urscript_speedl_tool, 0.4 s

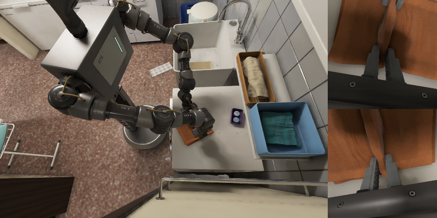R 121 1019 250, 0 100 1, 91 0 41, 13. L 78 1015 343, 24 82 -52, -91 0 -42, 12. Base. Camera 1042, -11 91 40, 99 12 0

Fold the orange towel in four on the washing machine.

speedl(in_tool([-0.010, 0.019, -0.102, -0.09, 0.00, 0.00]), a=5) # right
rq_move(232) # right
speedl(in_tool([0.065, -0.018, -0.077, 0.09, -0.02, 0.06]), a=5) # left
rq_move(232) # left
set_base([0.000, 0.000, 0.000])
